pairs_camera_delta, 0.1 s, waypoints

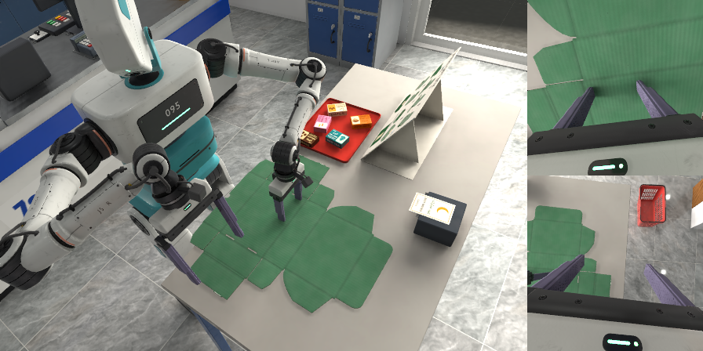R -103 172 820, 40 76 52, -63 64 -45, 128. L 89 105 1253, 12 65 75, -59 66 -47, 90. Base. Camera 1818, -12 -65 -75

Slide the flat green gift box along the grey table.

R: position x=+2 y=+2 z=-1 rotation rx=+0.3 ry=+0.0 rz=+0.0 | L: position x=+17 y=+67 z=-48 rotation rx=+0.2 ry=-0.4 rz=-0.3 grip=+1 | base forward=+1 left=+0 turn_left=+0.0
